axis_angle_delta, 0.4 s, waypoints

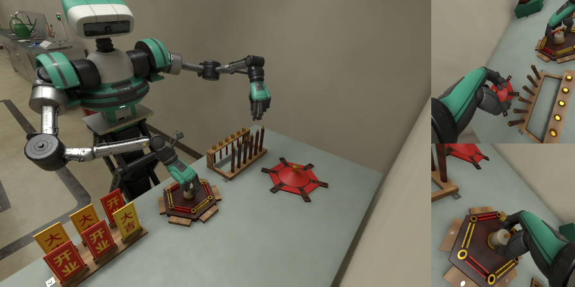R 508 -28 65, -3 3 -100, 97 23 -2, 36, tips 16 20 124, 24 70 125, 6 70 125, -10 43 56, -22 41 51. L 536 338 252, 0 0 -100, -79 62 0, 31, tips 15 -25 124, 23 -70 125, 6 -71 125, -10 -40 66, -21 -39 59. Base. Camera 1018 -415 689, -57 61 -55, 73 68 -1

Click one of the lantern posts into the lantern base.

right position: 0.0 -0.1 1.5; gripper: 5.3; thumb: -0.1 -0.7 0.0; index: 0.0 1.0 0.0; middle: 0.0 1.0 0.0; ring: 0.0 -0.2 0.6; little: 0.1 -0.2 0.5
left position: 0.0 5.3 -1.6; rotation: 0.00 0.00 1.00 17.8; gripper: 3.4; thumb: 0.0 0.2 0.0; index: 0.0 0.0 0.0; middle: 0.0 0.0 0.0; ring: 0.0 0.0 0.0; little: 0.0 0.0 -0.1
base: 0.0 0.0 0.0
